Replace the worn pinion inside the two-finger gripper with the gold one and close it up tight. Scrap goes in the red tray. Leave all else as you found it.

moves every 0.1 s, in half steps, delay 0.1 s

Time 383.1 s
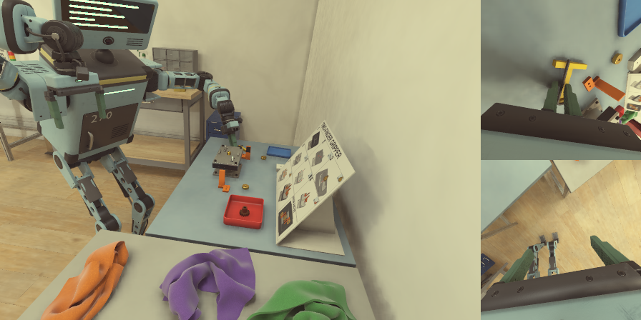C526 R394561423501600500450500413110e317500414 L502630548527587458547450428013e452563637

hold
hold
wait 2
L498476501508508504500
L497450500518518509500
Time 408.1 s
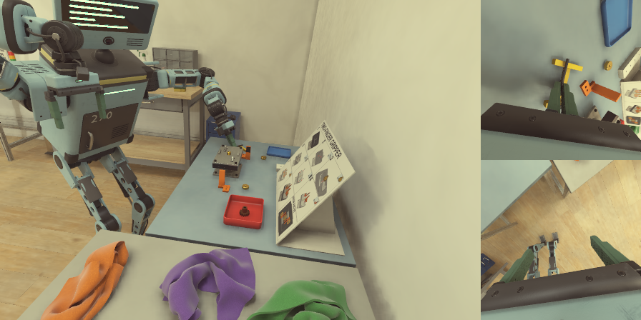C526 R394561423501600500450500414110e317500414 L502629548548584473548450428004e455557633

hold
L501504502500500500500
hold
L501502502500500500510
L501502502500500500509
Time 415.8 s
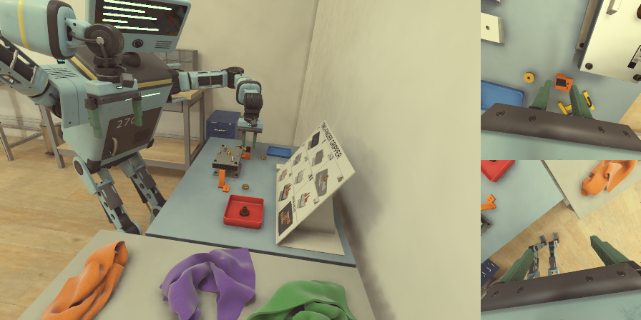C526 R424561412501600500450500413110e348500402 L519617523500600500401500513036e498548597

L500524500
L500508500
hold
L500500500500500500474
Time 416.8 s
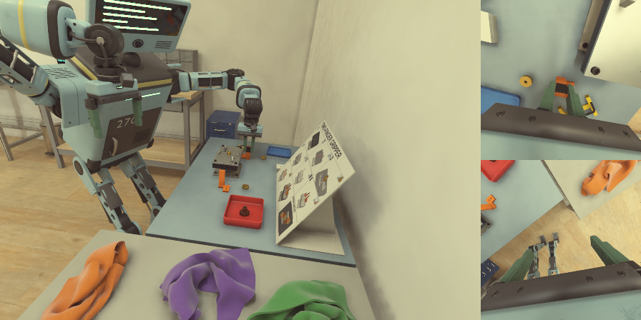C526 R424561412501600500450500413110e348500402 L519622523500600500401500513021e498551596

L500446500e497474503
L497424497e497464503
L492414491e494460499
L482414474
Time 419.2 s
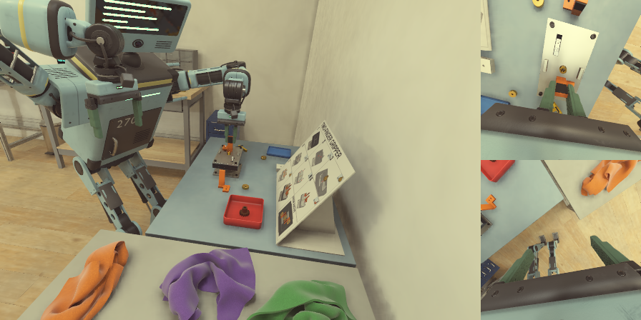C526 R424561412501600500450500414110e348500402 L497602499500600499401500512021e500539577

hold
hold
L500504500500500500515
hold
hold
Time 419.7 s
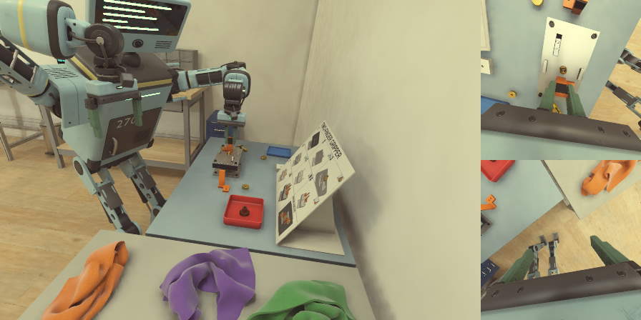C526 R424561412501600500450500413110e348500402 L497602499500600500401500513021e500540576

hold
L500484500
L500458500e494474502
L498442488
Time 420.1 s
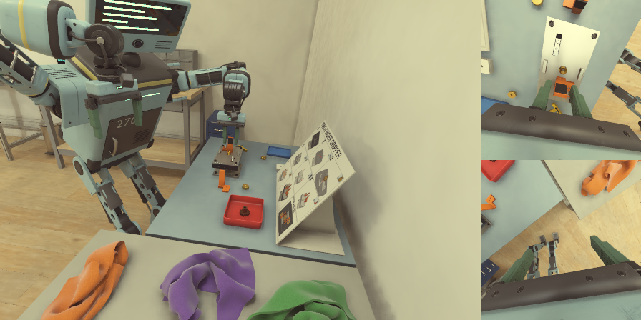C526 R424561412501600500450500413110e348500402 L497603499499600500401499513036e500540576

L493444469
L490474446
L490520426
L486550416e497518413
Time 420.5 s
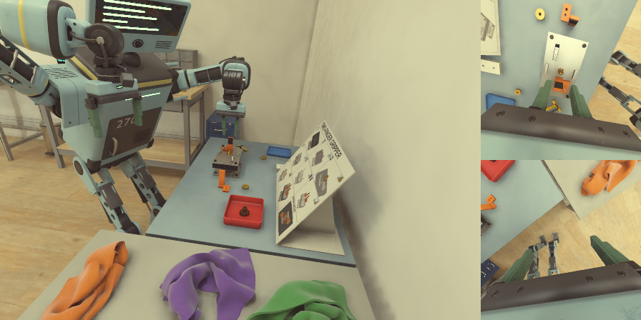C526 R424561412501600500450500413110e348500403 L496592492500600500401500513036e499534570

L485558414e493524411
L486558416e488526415
L486558419499502498500
L487550426
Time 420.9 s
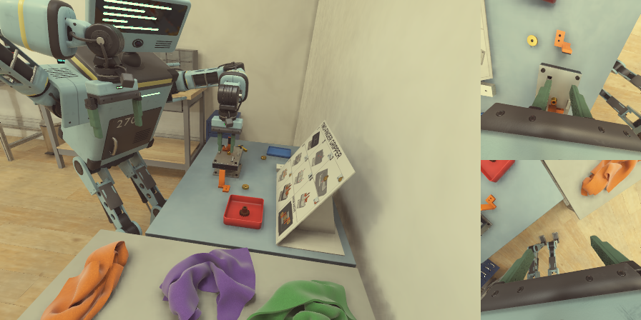C526 R424561412501600500450500414110e348499402 L493603474499600501401499513036e498540551

L491540443
L497526464
L499510486
hold
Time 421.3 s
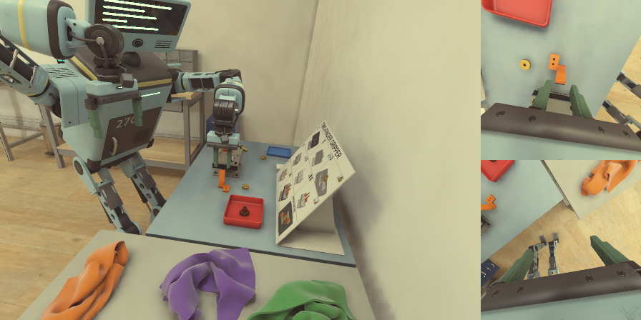C526 R424561412501600500450500414110e348499402 L491612462500600500401500514036e494545538

hold
L502520499500498500500
L502538499
L500546500
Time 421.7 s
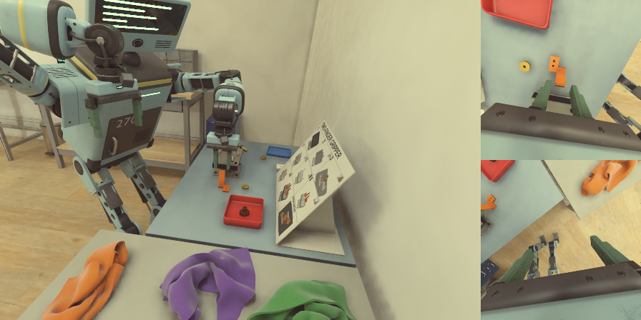C526 R424561412501600500450500413110e348499402 L491612461500600500401500513036e494546538

L500538500
L500524500
hold
hold
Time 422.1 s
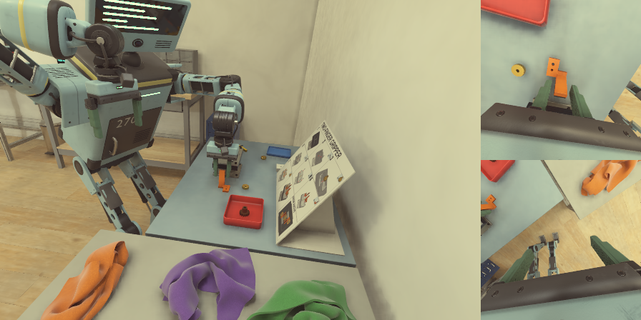C526 R424561412501600500450500413110e348499402 L491622461500600500401500513036e494551537

L500500500500500500474
hold
hold
hold
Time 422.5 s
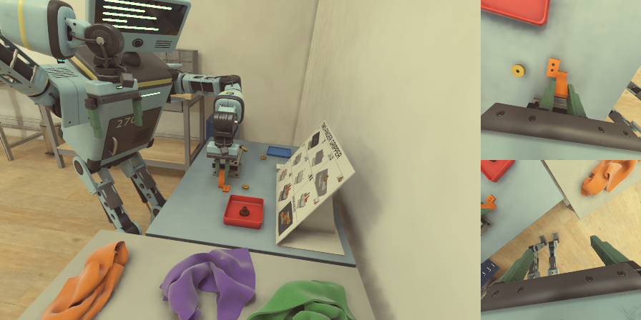C526 R424561412501600500450500413110e348499402 L491622461500600500401500513022e494551537

hold
hold
L500474500e498478501
L498444501
L499420506
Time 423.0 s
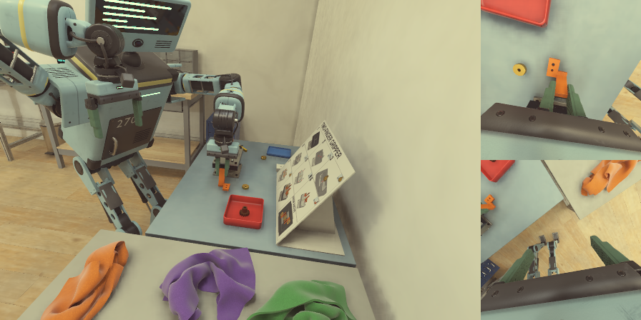C526 R425561412501600500450500414110e348499402 L491620461500600500401500513021e494550537

L498412517
Re498500501 L497414538e507450541
L498428561e512450562
L496446578500502500500
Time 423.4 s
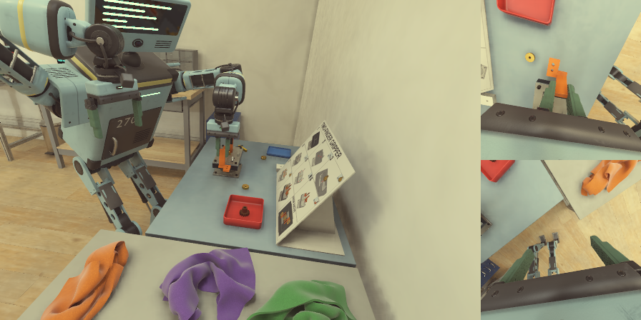C526 R424561412501600500450500413110e348499403 L490600467500600500401500513021e495540543

L495464581
L496494559
L498518532
L498522514
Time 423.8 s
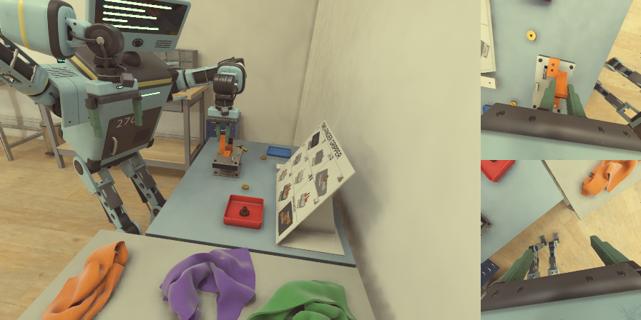C526 R424561412501600500450500413110e348499403 L490594481500600499401501513021e498534558

hold
hold
L512500511
L525500521
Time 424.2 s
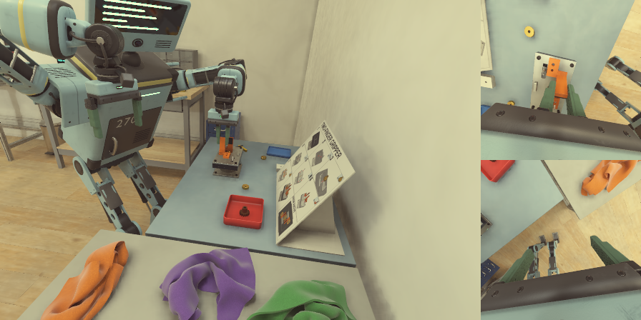C526 R424561412501600500450500413110e348499403 L490596482500600500401500513021e498536560

L527502524
L523502520
L514508512
L505512506
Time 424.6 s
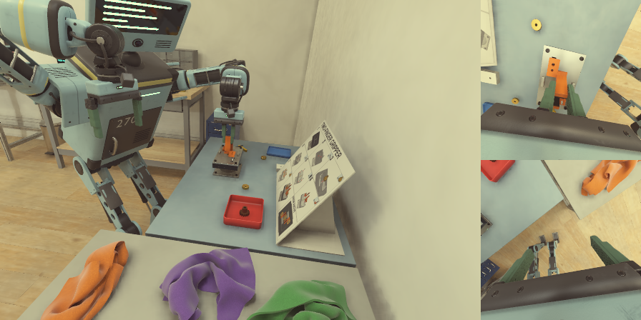C526 R425561412501600500450500413110e348499403 L495597487500600499401500513021e499537565

L501516502
L500518500
L500520500e500504497
L500520500e500502497
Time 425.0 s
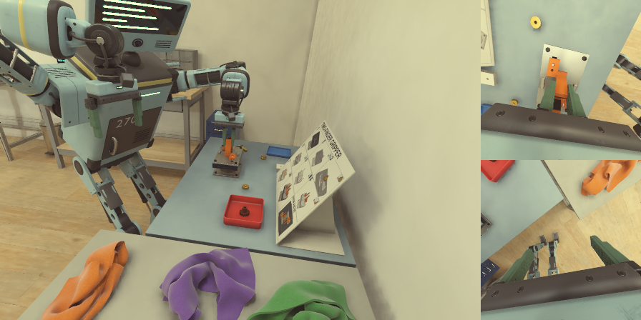C526 R424561412501600500450500414110e348499403 L495601488500600500401500513021e500539565

hold
L500504500
L500504500501500502500
hold
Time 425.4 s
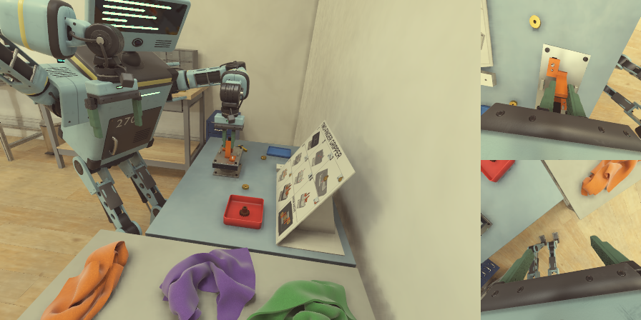C526 R424561412501600500450500413110e348499403 L495602488501600499401501513021e500539565

hold
L500504500500500500515
hold
hold
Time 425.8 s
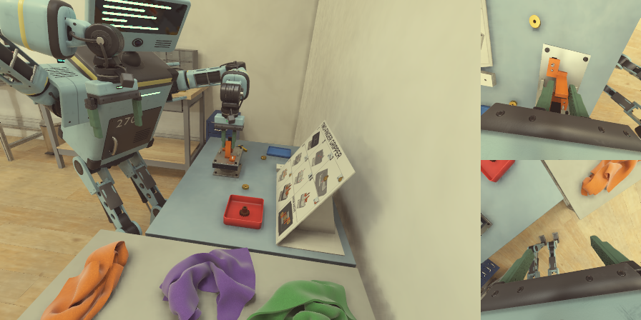C526 R424561412501600500450500413110e348499403 L495603488500600500401500513035e500539565

L500500500
L500496500
L500474500
L500446500
L503420503500492500500
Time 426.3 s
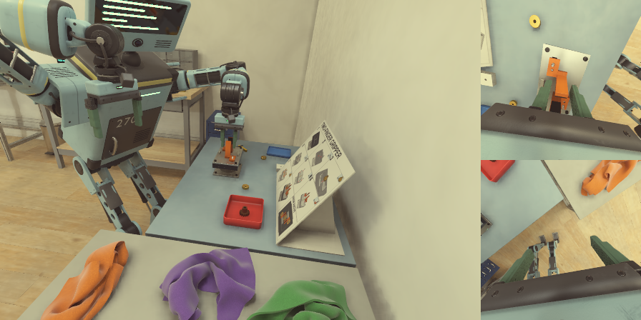C526 R424561412501600500450500413110e348499403 L495601487500600500401500513036e500538565

L508414509500482500500e488454510
L530446527500472500500
L552488546501468502504
L562530555501472502500
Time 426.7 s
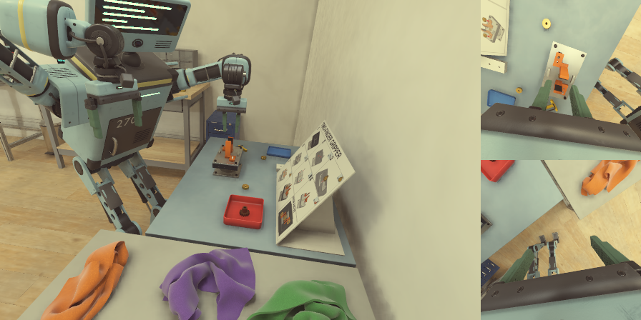C526 R424561412501600500450500414110e348499403 L498585490501600500400501501036e498531568

L564558554500478500500
L560568552500480500500
L558568550500480500500e504532543
L558568550500480500500e501528540
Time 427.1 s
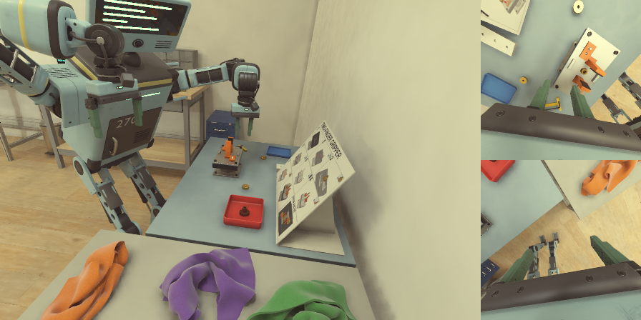C526 R425561412501600500450500413110e348499403 L510593501500600500401500484040e500538579

L557566552500482500500e502532534
L558568553500480500500e501532533
L560568552499480498500
L558566550500480497500
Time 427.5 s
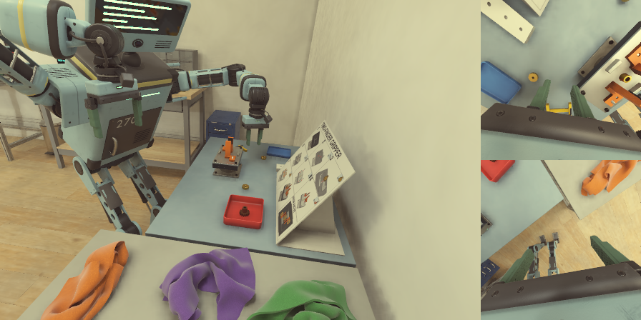C526 R424561412501600500450500413110e348499403 L524610513499600500405499468040e500544586

L554560549502482499500
L543550537500486500500
L533536528500490500500
L517518515
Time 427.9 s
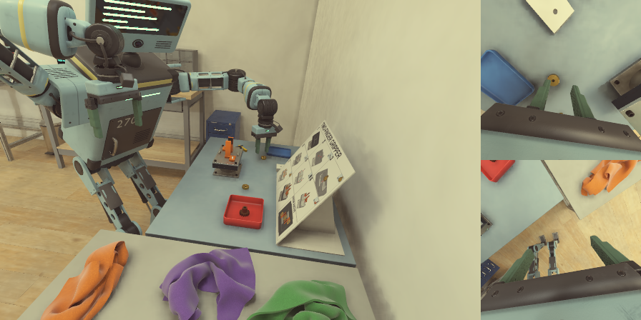C526 R424561412501600500450500413110e348500403 L536623523500600500410500456040e500551590

hold
L500500500
hold
L500502500
L500512500
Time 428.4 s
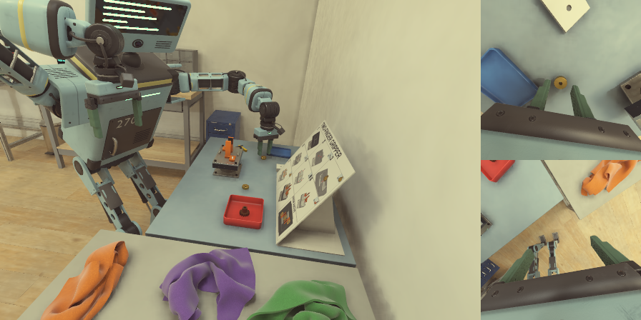C526 R424561412501600500450500413110e348500403 L538625525500600500411500454040e500553591

L502524499500498500500
L502528499
L500524500e500506497
L500514500e500500497
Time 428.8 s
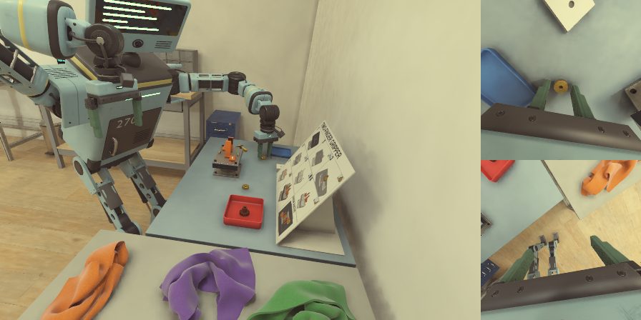C526 R424561412501600500450500413110e348500403 L538630525500600500412500453040e500555590

L500504500e498496501
hold
L500500500500500500474
hold
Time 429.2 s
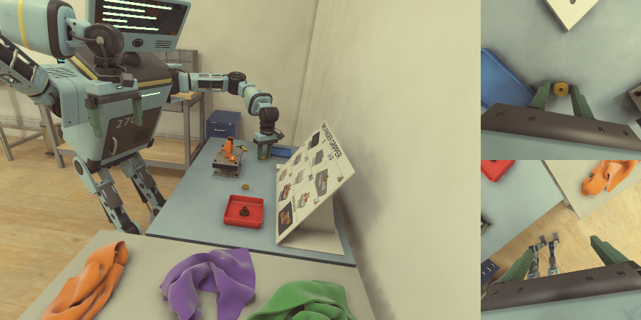C526 R424561412501600500450500413110e348499403 L538631525500600500412500453040e500554590

hold
hold
hold
hold
L497472500500496500500
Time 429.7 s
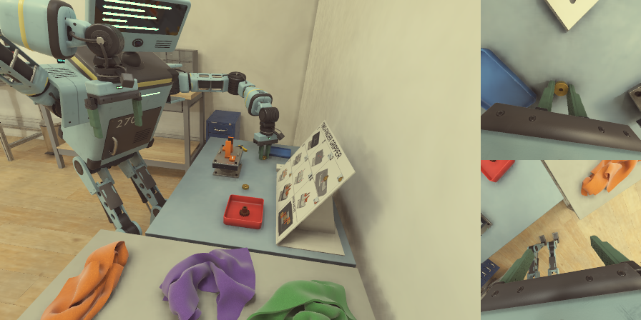C526 R424561412501600500450500413110e348499403 L538632525500600500412500453024e500555590

L489444496500490500500
L466428486500482500500
L444426478500476500500
L432424473500472500500e495458507
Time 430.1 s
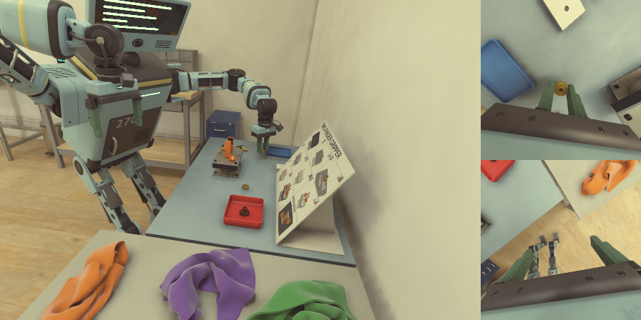C526 R424561412501600500450500413110e348499403 L533620523500600500417500445024e499551592

L428426471501472502500
L427426469501472502500
L427428469498472501500
L425428470498474501500
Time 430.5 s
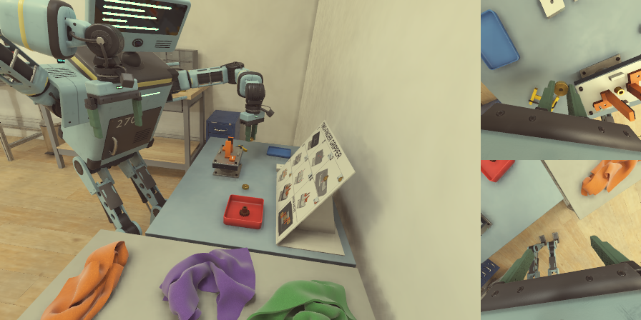C526 R424561412501600500450500414110e348499403 L520605518501600500428501430024e498542592

L426428472501474502500e493456482
L425430470501472502500e491450476
L424440469501468502500
L435486473500462500500
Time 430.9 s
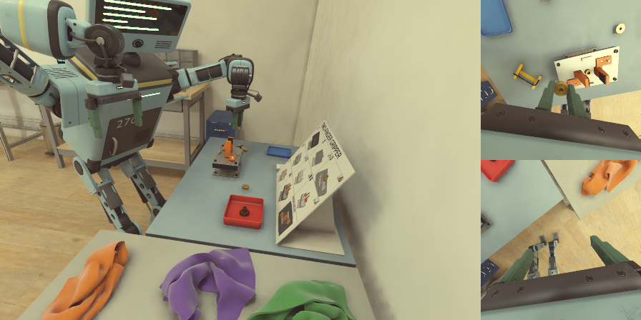C526 R424561412501600500450500414110e348500403 L503590511500600500444500417024e497533589

L450534479498458501500
L470554488500466503500
L491550495498480501500
L499532498500492500500
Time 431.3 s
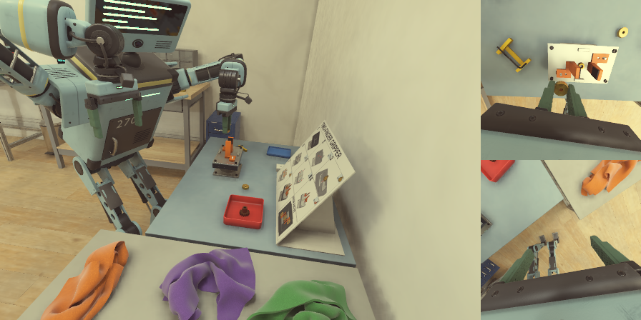C526 R424561412501600500450500413110e348500403 L492594507500600500471500404024e497532584

hold
L500500500
hold
L500504500500498500500
L501526502500486500500e502504499
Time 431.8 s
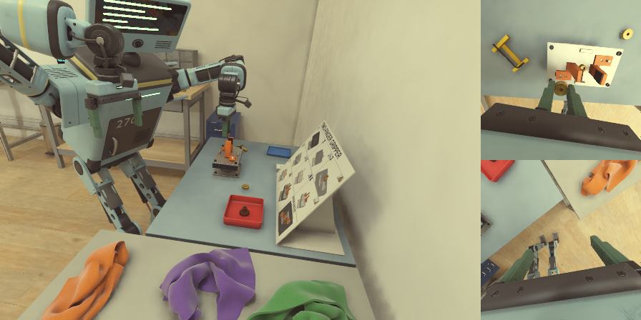C526 R424561412501600500450500413110e348500403 L492597507500600500473500404024e498533584

L501548502500474500500e504512499
L502548499500474500500e506518498
L500536500500482500500e505516496
L500528500500488500500e503510497
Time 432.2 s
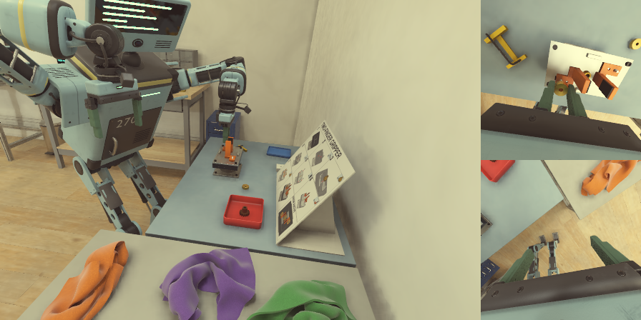C526 R424561412501600500450500413110e348499403 L492605507500600500487500401024e499536583

L500520500500492500500
L500512500
hold
hold
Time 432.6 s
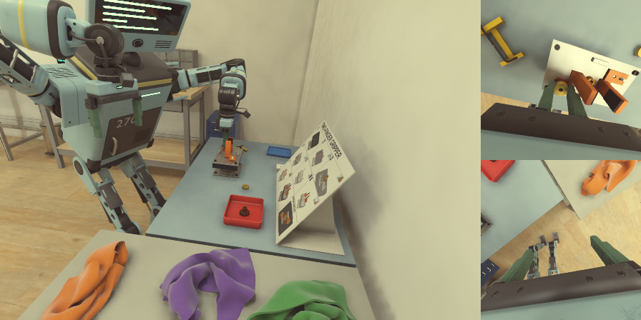C526 R424561412501600500450500413110e348499403 L492609507500600500494500400024e499537582

L500502500500546500500
L500502500500592500500e501506502
L500502500500610500500
L500502500500614500500
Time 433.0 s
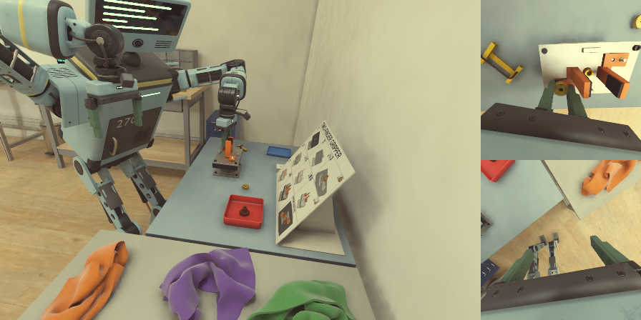C526 R424561412501600500450500413110e348499403 L492609507500600500452500412024e499538583

L500502500500614500500e501506502
L500502500500612500500
L500502500500612500500
L500502500500612500500e501508502
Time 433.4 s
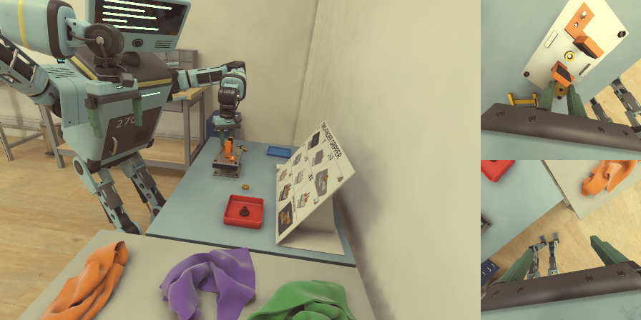C526 R424561412501600500450500413110e348499403 L492609507500600500403500478024e500540583

L500502500500612500500
L500502500500604500500
L500502500500564500500
L500502500500522500500e500496503
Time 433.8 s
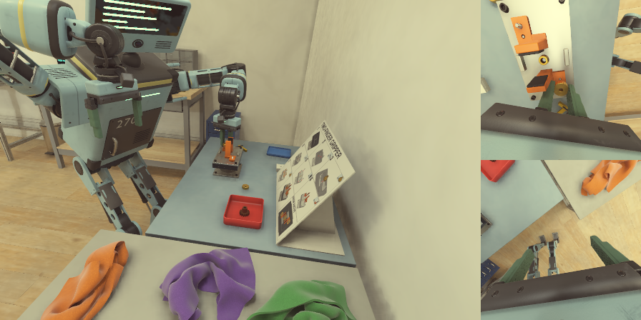C526 R424561412501600500450500413110e348500403 L492609507500600500414500552024e500542583

hold
hold
L500502500500454500510
L500500500500408500508
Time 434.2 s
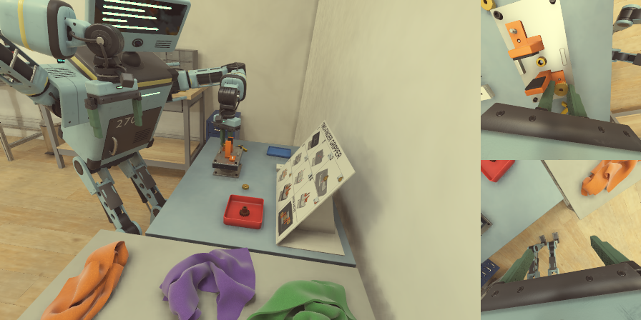C526 R424561412501600500450500413110e348499403 L492609507500600500414500552025e500542583

L500500500500390500500e498490501
L500498500500388500500
L500498500500388500500e498490501
L500500500498388501500
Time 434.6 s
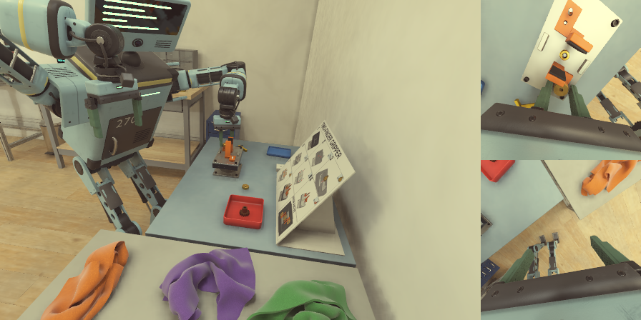C526 R424561412501600500450500413110e348499403 L492609507500600500404500473032e500541583

L500500500498390501500e497488500
L500500500500390500500
L500498500500390500500
L500500500500404500485
